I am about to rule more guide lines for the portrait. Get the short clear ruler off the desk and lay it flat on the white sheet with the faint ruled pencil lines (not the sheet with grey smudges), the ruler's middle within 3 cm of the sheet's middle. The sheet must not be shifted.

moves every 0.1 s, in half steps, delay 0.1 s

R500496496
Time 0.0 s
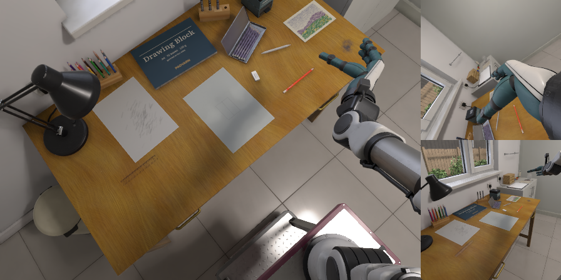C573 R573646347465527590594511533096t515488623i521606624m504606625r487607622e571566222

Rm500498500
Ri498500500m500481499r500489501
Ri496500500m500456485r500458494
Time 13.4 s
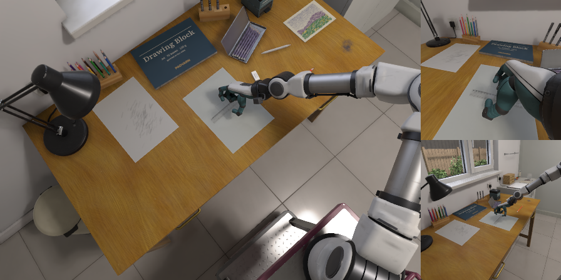C573 R504730349455581463436500577029t516516607i516578608m506544574r490540566e618641309

R521446463483500520500
R515466474490500512500
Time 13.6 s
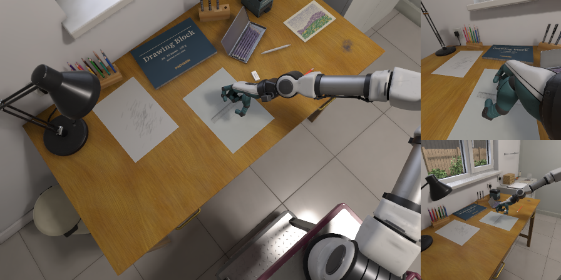C573 R506724345449575458436500577029t516516607i516578608m506544574r490540566e626645305

hold
hold
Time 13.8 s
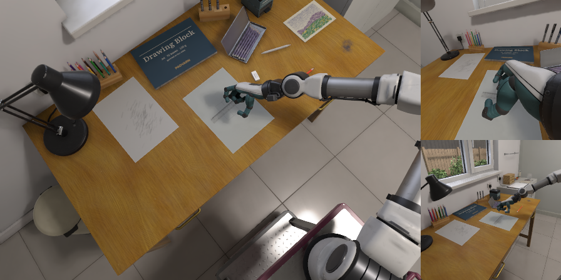C573 R506722344448573457436500577029t516516607i516578608m506544574r490540566e628646304

R498498498
hold
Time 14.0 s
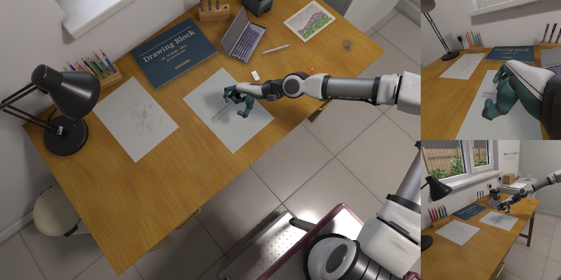C573 R506722344447573456436500577029t516516607i516578608m506544574r490540566e628646305

R500498498
hold
hold
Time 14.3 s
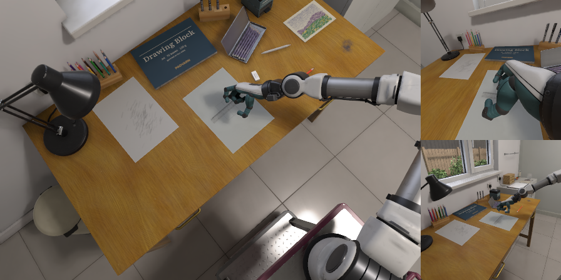C573 R506723344448573456436500577029t516516607i516578608m506544574r490540566e628646305

hold
hold
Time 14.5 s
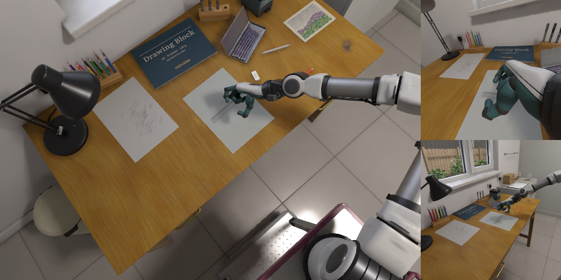C573 R506723344448573456436500577029t516516607i516578608m506544574r490540566e628646305

hold
hold
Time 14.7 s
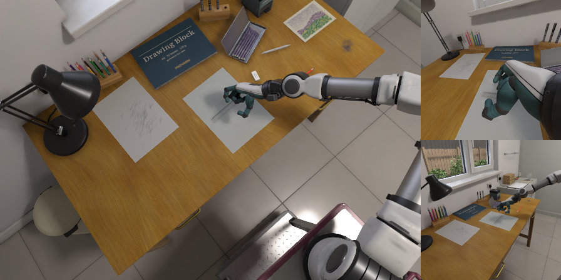C573 R506723344448573456436500577029t516516607i516578608m506544574r490540566e628646305

hold
hold
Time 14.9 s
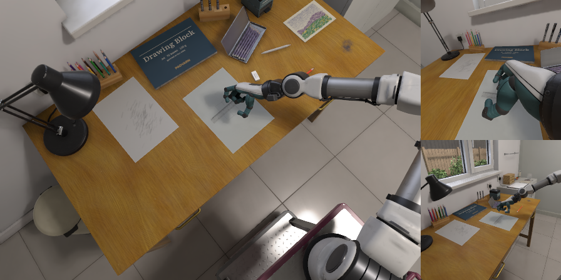C573 R506723344448573456436500577029t516516607i516578608m506544574r490540566e628646305

hold
hold
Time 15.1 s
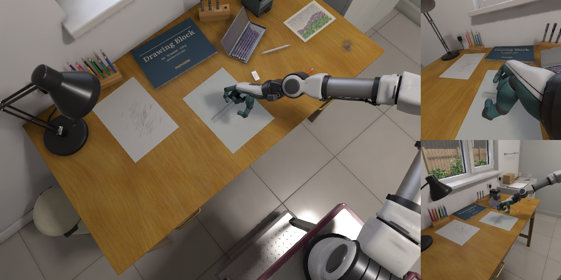C573 R506723344448573456436500577029t516516607i516578608m506544574r490540566e628646305

done
